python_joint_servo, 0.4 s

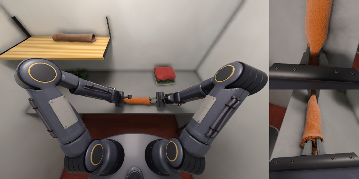R joints 12 36 -8 121 72 42 170, 427 -123 837, 28 76 -59, 88 5 48, 13. L joints 2 35 19 127 -97 26 9, 432 94 824, 40 -14 -90, -91 1 -41, 21. Torso joints 462. Base. Head 0 52. Camera 48 -1 1468, 61 0 -79, 0 -100 0
right.servo_j([0.209, 0.621, -0.131, 2.115, 1.250, 0.731, 2.960])
right.gripper.move(0.013)
left.servo_j([0.029, 0.616, 0.339, 2.218, -1.701, 0.455, 0.157])
left.gripper.move(0.021)
torso.move(0.462)
base.move(0.000, 0.000, 0.000)
head.move(0.000, 0.908)

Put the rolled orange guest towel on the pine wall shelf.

right.servo_j([0.252, 0.586, -0.180, 2.079, 1.126, 0.814, 2.936])
left.servo_j([0.029, 0.618, 0.337, 2.218, -1.702, 0.456, 0.157])
left.gripper.move(0.019)
head.move(0.002, 0.906)
